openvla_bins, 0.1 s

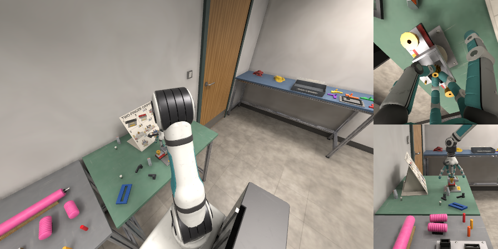R -136 143 880, 3 77 64, 61 -52 59, 12, tips 0 -14 146, 89 -29 145, 8 11 147, -9 11 147, -89 -29 145. Base. Camera 771, 0 -78 -63

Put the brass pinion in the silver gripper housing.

128 128 128 128 128 128 0 128 124 130 133 126 125 130 131 130 125 131 130 123 126 126 128 128 128
